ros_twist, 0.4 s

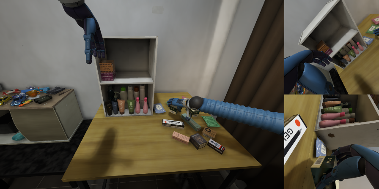R 827 -326 86, 59 -20 -78, 55 81 21, 67, tips 15 0 144, 23 82 142, 6 81 142, -11 81 137. L 550 130 518, 0 0 -100, -100 0 0, 116, tips 15 27 139, 23 -111 142, 6 -111 142, -10 -112 137. Camera 147 -8 574, 89 -6 -46, -7 -100 1

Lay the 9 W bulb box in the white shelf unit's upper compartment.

right_twist: {linear: {x: -0.010, y: 0.019, z: 0.059}, angular: {x: 0.00, y: 0.00, z: 0.00}}
right_gripper: {position: 0.052}
right_thumb: {thumb_x: 0.000, thumb_y: 0.000, thumb_z: 0.000}
right_index: {index_x: 0.000, index_y: 0.000, index_z: 0.000}
right_middle: {middle_x: 0.000, middle_y: 0.000, middle_z: 0.000}
right_ring: {ring_x: 0.000, ring_y: 0.000, ring_z: 0.000}
left_twist: {linear: {x: 0.000, y: 0.000, z: 0.000}, angular: {x: 0.00, y: 0.00, z: 0.00}}
left_gripper: {position: 0.116}
left_thumb: {thumb_x: 0.000, thumb_y: 0.000, thumb_z: 0.000}
left_index: {index_x: 0.000, index_y: 0.000, index_z: 0.000}
left_middle: {middle_x: 0.000, middle_y: 0.000, middle_z: 0.000}
left_ring: {ring_x: 0.000, ring_y: 0.000, ring_z: 0.000}
